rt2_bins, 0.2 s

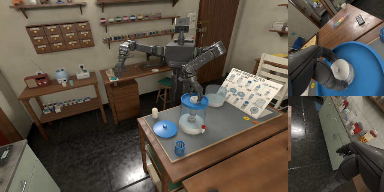R 611 -356 1133, 1 0 -100, 100 0 1, 81, tips 13 -10 103, 18 89 104, 3 90 105, -11 90 102, -24 88 86. L 634 225 1027, 0 0 -100, -56 -83 0, 51, tips 12 -5 105, 20 -69 105, 5 -69 105, -9 -34 53, -18 -33 48. Base. Camera 1527 265 1570, -77 -37 -52, -39 92 -7

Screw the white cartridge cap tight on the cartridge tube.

0 128 128 128 128 128 128 0 128 128 128 128 128 128 128 128 128 128 128 128 128 128 128 128 128 127 128 128 121 140 129 127 126 128 130 126 127 130 127 128 128 127 129 128 127 128 128 128
